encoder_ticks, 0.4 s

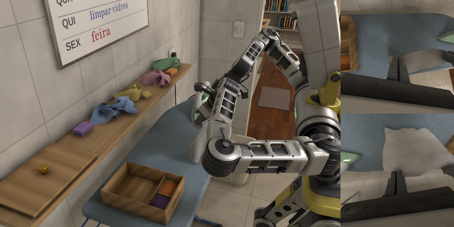R joints 127 39 -108 124 -97 69 -102, 438 -97 1086, 55 10 -83, -17 99 0, 2. L joints 96 32 -77 118 -108 87 -116, 447 39 1085, 52 -21 -83, -37 -93 0, 2. Torso joints 407. Base. Camera 236 941 1653, 30 -81 -50, -94 -33 -2
3491,2489,814,3463,944,2837,887,2,3146,2411,1174,3390,821,3037,724,2,407,0,0,2048

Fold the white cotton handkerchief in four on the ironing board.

3545,2496,839,3503,1001,2860,903,3,3182,2418,1205,3443,866,3085,773,5,406,0,0,2048
